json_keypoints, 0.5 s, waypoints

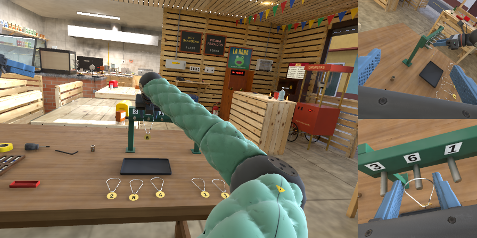R 822 460 1003, 43 55 -71, 79 -62 0, 47. L 457 711 1153, 94 -24 -25, -19 -95 23, 110. Camera 275 -204 1212, 73 64 -24, 68 -73 9
{"right": {"points": [770.4, 393.2, 1088.8, 795.5, 480.5, 1003.4, 848.6, 439.0, 1003.2]}, "left": {"points": [344.1, 739.7, 1182.3, 444.5, 648.4, 1167.7, 468.9, 772.6, 1137.8]}}

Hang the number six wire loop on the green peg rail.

{"right": {"points": [782.3, 408.6, 1067.9, 808.6, 495.4, 982.8, 860.2, 455.0, 982.7]}, "left": {"points": [343.9, 739.4, 1182.4, 444.3, 648.1, 1167.8, 468.7, 772.3, 1138.1]}}
